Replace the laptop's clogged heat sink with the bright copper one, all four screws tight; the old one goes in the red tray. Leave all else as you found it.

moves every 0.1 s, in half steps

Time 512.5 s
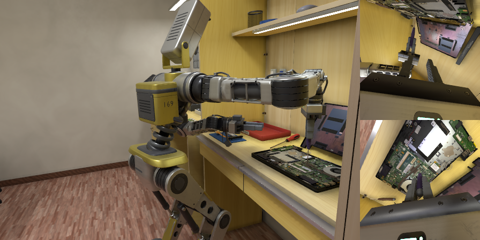C513 R618568458500600500541500591013e572517402 L584563485590500457543500590036e502581570

R502500502500618500500
R500500500500618500500
R500500500500618500500
R500500500500618500500
R500500500500618500500
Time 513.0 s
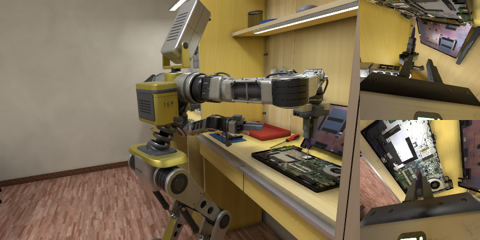C513 R618568458500600500600500503013e573517403 L585563485590500457543500590036e502582571

R500500500500610500500e500506500 Le500498500
R500506500500568500500
R500510500500524498500
hold
R500506500
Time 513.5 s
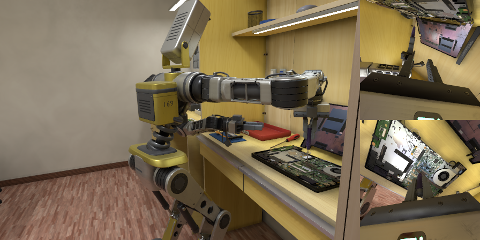C513 R618569458501600500592500461013e572517402 L584563485590500457543500590036e502581571

hold
hold
hold
R500506500500448502500
R500506500500398500500
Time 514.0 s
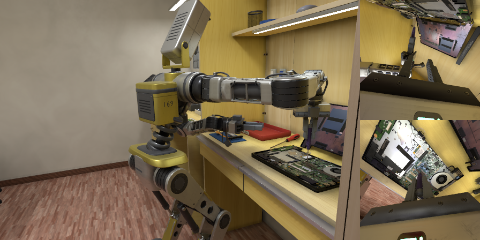C513 R618569458500600500599500486013e573517402 L584563485590500457543500590036e502581571

R498506500500382500500
R500506498500380500500
R500506498500380500500
R500506498500380500500
R500506500498380500500
